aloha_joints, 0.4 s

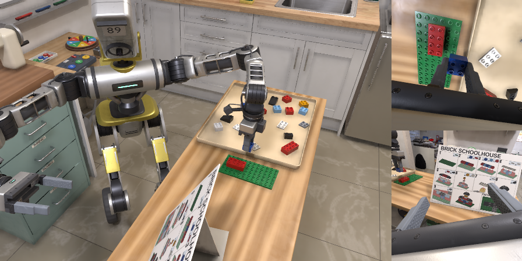R joints 94 46 -86 48 -10 66 -100, 640 -246 213, 40 91 -7, 87 -36 33, 110. L joints 125 58 -120 88 -72 92 -111, 464 358 79, -1 0 -100, -69 72 0, 31. Torso joints 229. Base. Camera 1235 -91 818, -75 25 -61, 31 95 1
[2.184, 1.011, -2.093, 1.534, -1.256, 1.601, -1.932, 0.28, 1.632, 0.808, -1.505, 0.834, -0.173, 1.144, -1.753, 1.00, 0.229, 0.000, 0.000, 0.000]

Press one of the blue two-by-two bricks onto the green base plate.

[2.035, 0.843, -2.083, 1.296, -1.236, 1.507, -1.979, 0.00, 1.632, 0.808, -1.505, 0.834, -0.173, 1.145, -1.753, 1.00, 0.230, 0.000, 0.000, 0.000]
